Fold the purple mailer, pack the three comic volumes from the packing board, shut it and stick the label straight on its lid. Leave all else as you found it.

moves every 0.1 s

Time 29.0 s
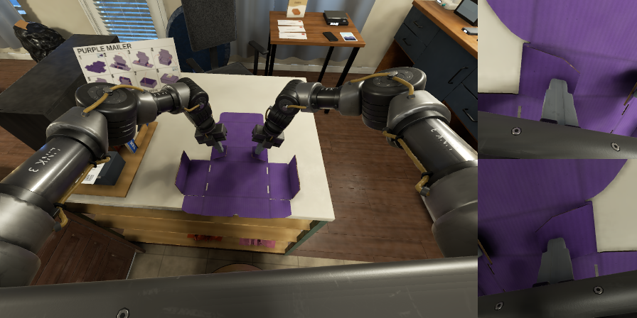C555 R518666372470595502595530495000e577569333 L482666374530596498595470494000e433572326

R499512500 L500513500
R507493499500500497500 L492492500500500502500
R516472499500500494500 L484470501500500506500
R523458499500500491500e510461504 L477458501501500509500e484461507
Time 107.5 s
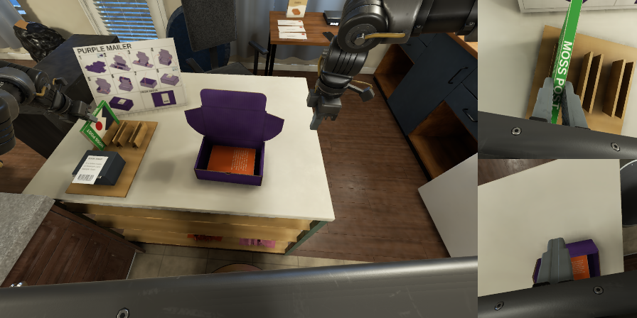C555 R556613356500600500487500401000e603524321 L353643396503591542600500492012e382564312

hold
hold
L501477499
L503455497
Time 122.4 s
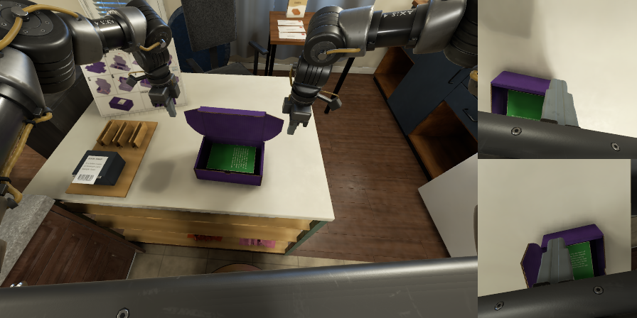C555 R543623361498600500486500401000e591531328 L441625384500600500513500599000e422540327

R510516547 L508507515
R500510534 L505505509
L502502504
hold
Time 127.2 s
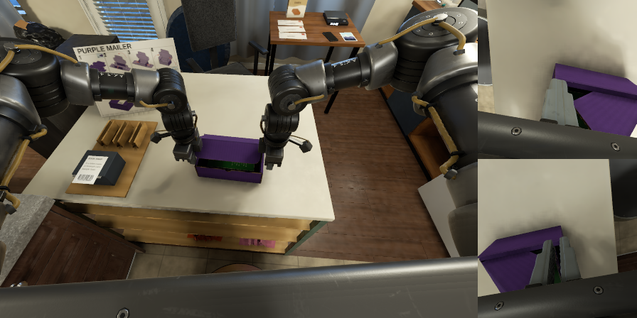C555 R526639340500600500487500401017e580543333 L458648348500600501514499599000e409551325

R497451505499500500540e501462494 L499501500
R478458508496500500531
R463471510494500500500
R452484512493500501500
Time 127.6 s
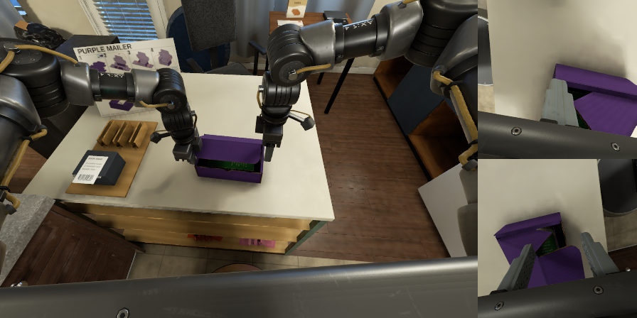C555 R519622343499600496487496401062e575531332 L458648348500600500514500599000e409551326

R447495512492500501500
R446499511492500501500e442503500
R457499508494500501500e453499497
R477499505e475497497
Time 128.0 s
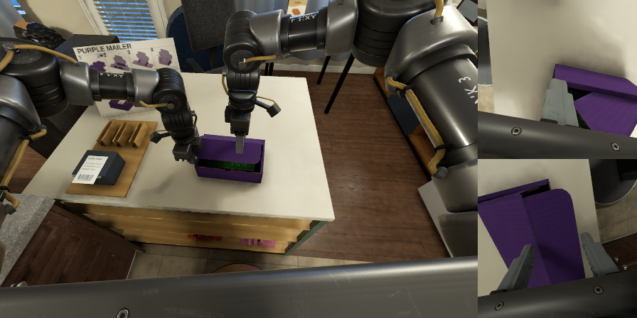C555 R499621347498599485487485402062e554531332 L458648348500600501514499599000e409551325

hold
hold
R502500500
hold
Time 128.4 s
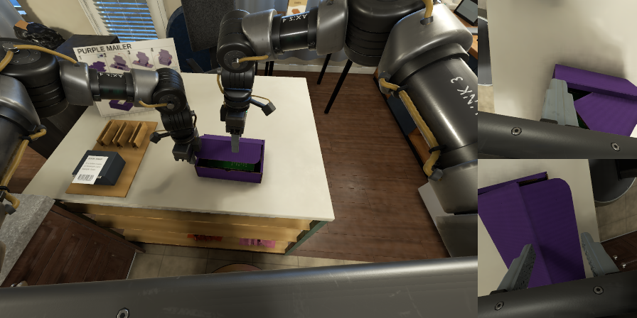C555 R498621348498599485487485402062e552531332 L458648348500600501514499599000e409551325

hold
hold
R501500499
hold
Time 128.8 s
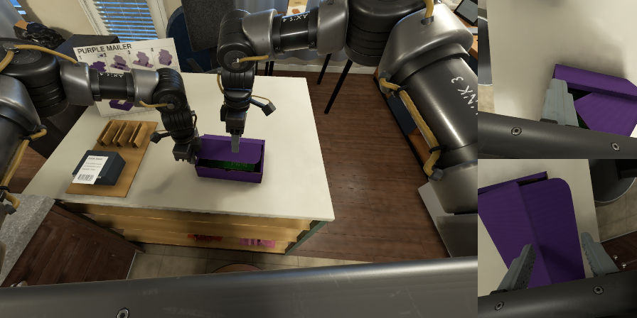C555 R498621347498599485487485402062e552531332 L458648348500600501514499599000e409551325

hold
hold
R501512504506500499500 L501504506504500499500
R501522507512500498500 L502508511509500499500
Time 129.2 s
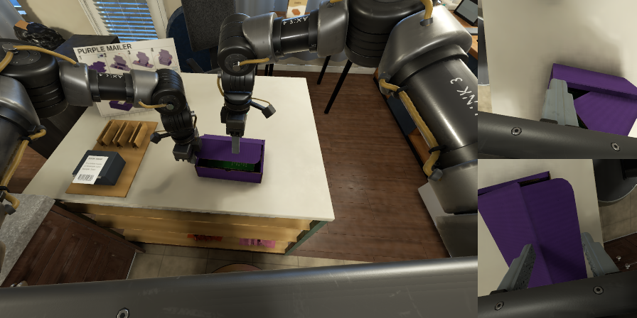C555 R498624348499600491487490401062e552532333 L458648350501600505514495599000e409551326

R500525504512500498500 L501511510512500499500
R499519501508500499500 L500511505511500499500e492506498
R499517498508500499500 L499511502508500499500e493506498
R499514498511500499500 L499509501506500499500e497505499
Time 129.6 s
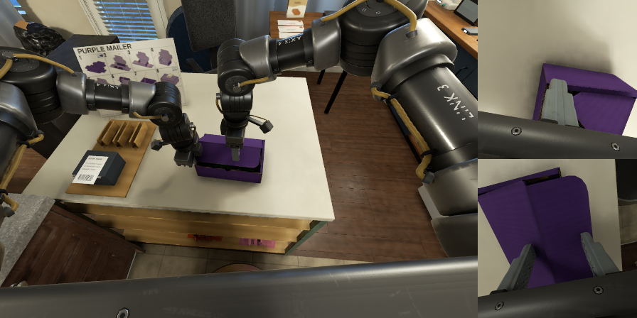C555 R498632348501600504486504401062e551536333 L459652352503598519514481597000e406554324

R499511500514500499500 L500509500
R500508503515500498500 L499509500
R501507506514500498500e488497499
R501509508511500498500e491500500
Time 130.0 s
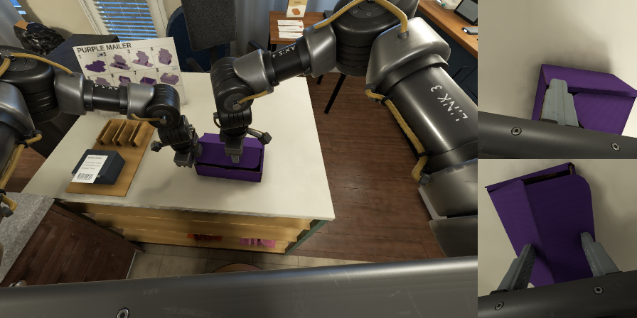C555 R498634350503597524487524404062e548537333 L459653352503598521514478597000e405554325

R501509510507500499500
R501509511
R502508512499500500500
R502508513496500501500
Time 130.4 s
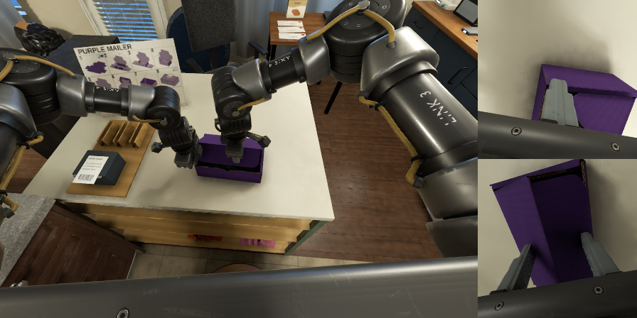C555 R498638353503596526487527404062e547539334 L459653352503598521514478597000e405554325

R502508512495500501500
R501508511494500501500
R501510507493500501500
R500512504494500501500
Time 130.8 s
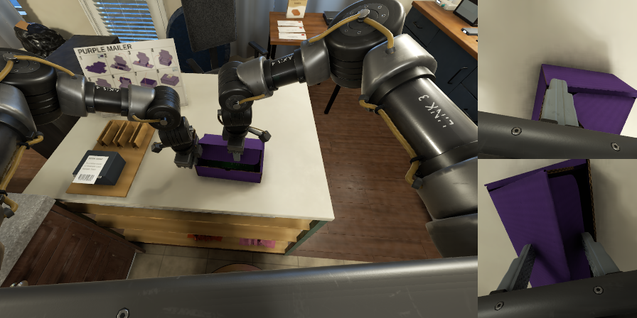C555 R499641356502598518486518403063e549542334 L459653352503598521514478597000e405554325

R500514500501500499500
R499514498508500498500
R499513496512500498500
R499512495513500498500
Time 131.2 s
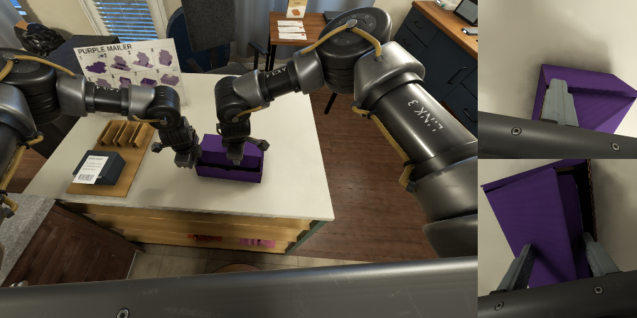C555 R499645355504596529487530405063e547545334 L459653352503598521514479597000e405554325

R499511495512500499500
R499509495509499499500 L499506500
R499509492499499500500e496502499 L496498500
R498509490490500501515 L489489501499500501536
